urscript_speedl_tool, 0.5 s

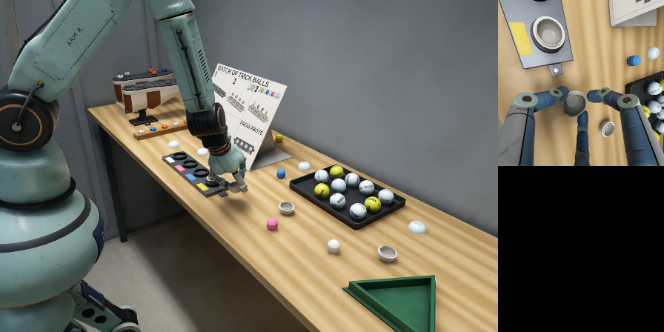R -31 523 922, 26 88 39, 96 -24 -10, 36, tips 0 -30 146, 16 10 142, -23 17 145. Base. Camera 585, 0 46 89, 100 0 0

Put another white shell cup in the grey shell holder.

speedl(in_tool([0.151, -0.143, -0.042, 0.24, 0.15, -0.54]), a=5)
rq_move(219)
set_thumb([0.000, 0.000, 0.000])
set_index([-0.001, -0.002, 0.001])
set_middle([-0.002, -0.001, 0.000])
set_base([0.000, 0.000, 0.000])
